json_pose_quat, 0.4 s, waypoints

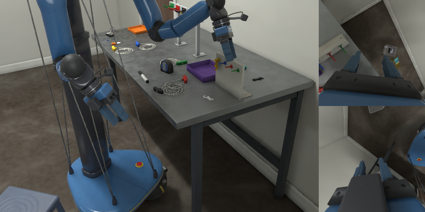R 417 -319 165, 49 24 -84, -85 -8 -52, 42. L 602 169 235, 40 -15 -90, 20 -95 25, 64. Base. Camera 1035 -967 724, -49 71 -51, 84 54 -6
{"right": {"position": [0.417, -0.319, 0.165], "rotation": [0.261, -0.725, 0.627, -0.113], "gripper": 0.042}, "left": {"position": [0.602, 0.169, 0.235], "rotation": [0.103, 0.968, 0.122, 0.194], "gripper": 0.064}, "base": [0.000, 0.000, 0.000]}

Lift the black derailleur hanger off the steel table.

{"right": {"position": [0.429, -0.266, 0.177], "rotation": [0.293, -0.854, 0.393, -0.174]}, "left": {"position": [0.614, 0.234, 0.240], "rotation": [0.077, 0.953, 0.192, 0.222]}, "base": [0.000, 0.000, -0.001]}
